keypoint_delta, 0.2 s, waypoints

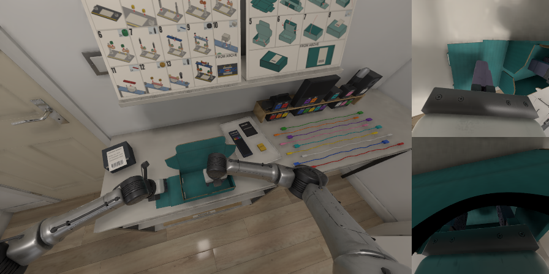R 40 656 219, 0 100 0, 97 0 25, 59. L -189 637 183, 30 90 32, 93 -35 10, 0. Base. Head -14 54. Camera 671, 0 81 59, 100 0 0

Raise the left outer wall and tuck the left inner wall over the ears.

R501511499496500500504500502 L478488505430531428428518424 B500501500 E499500
